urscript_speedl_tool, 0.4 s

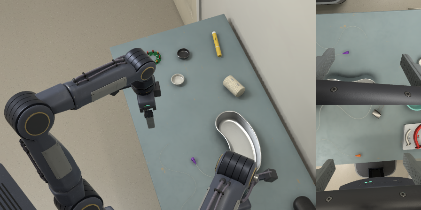R 84 1113 378, 0 100 0, 29 0 -96, 110. L -135 1162 705, 0 100 0, -16 0 99, 106. Camera 1419, -8 85 52, 100 9 0

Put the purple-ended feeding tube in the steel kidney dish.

speedl(in_tool([0.000, -0.001, 0.000, 0.00, 0.00, 0.00]), a=5) # right
rq_move(0) # right
speedl(in_tool([-0.083, -0.050, 0.144, 0.00, 0.00, 1.09]), a=5) # left
rq_move(169) # left
